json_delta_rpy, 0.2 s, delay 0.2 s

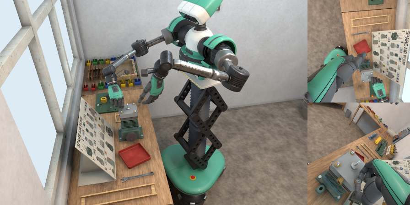R 545 28 193, -1 0 -100, 0 100 0, 4, tips 17 32 107, 18 58 108, 6 43 74, -10 40 66, -21 39 59. L 501 302 450, 32 -85 -41, 8 -41 91, 10, tips 69 -88 87, 29 -109 120, 5 -116 127, -18 -110 121, -41 -93 104. Base. Camera 838 1257 1057, -31 -77 -56, -91 40 -4

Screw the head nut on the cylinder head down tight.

{"right": {"position": {"x": -0.1, "y": -0.6, "z": 0.5}, "rotation": {"roll": -0.2, "pitch": -0.2, "yaw": -18.1}, "grip": 0.00, "thumb": {"thumb_x": 1.0, "thumb_y": 7.0, "thumb_z": -3.4}, "index": {"index_x": 1.6, "index_y": -6.2, "index_z": -3.7}, "middle": {"middle_x": 0.0, "middle_y": 0.4, "middle_z": -2.2}, "ring": {"ring_x": 0.1, "ring_y": 0.1, "ring_z": -2.1}, "little": {"little_x": 0.7, "little_y": 0.0, "little_z": -3.0}}}
